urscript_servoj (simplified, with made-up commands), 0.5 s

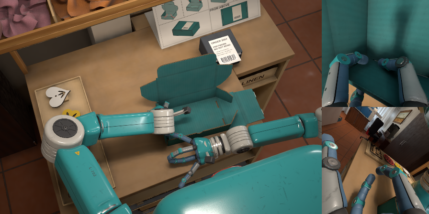R joints 37 31 -72 115 43 -10 95, 292 97 78, 10 99 -13, 99 -11 -9, 126, tips 0 -90 114, 10 0 123, 0 87 115, -10 0 123. L joints 84 36 -98 109 -132 64 -29, 464 81 19, 46 -9 -88, -64 -72 -27, 11, tips 0 16 120, 26 0 118, 0 -9 119, -10 0 120. Torso joints 467. Base. Camera -56 225 1168, 43 -13 -89, -33 -94 -2
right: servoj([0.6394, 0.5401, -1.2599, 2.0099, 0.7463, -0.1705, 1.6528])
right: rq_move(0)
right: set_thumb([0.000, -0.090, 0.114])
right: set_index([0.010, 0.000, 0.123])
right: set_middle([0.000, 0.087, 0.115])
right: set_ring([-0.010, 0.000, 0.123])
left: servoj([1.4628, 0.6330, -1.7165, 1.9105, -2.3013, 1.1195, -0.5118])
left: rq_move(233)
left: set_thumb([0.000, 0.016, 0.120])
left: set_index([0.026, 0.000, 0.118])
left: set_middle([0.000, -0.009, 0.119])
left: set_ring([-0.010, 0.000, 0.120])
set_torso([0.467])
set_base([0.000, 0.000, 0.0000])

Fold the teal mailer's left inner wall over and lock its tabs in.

right: servoj([0.6547, 0.5394, -1.2965, 1.9692, 0.7835, -0.1424, 1.6686])
right: set_thumb([0.000, -0.091, 0.113])
right: set_middle([0.000, 0.088, 0.115])
left: servoj([1.4614, 0.6322, -1.7183, 1.9070, -2.2985, 1.1152, -0.5169])
left: rq_move(255)
left: set_thumb([0.000, 0.010, 0.117])
left: set_index([0.026, 0.000, 0.119])
left: set_middle([0.000, -0.003, 0.116])
left: set_ring([-0.006, 0.000, 0.118])
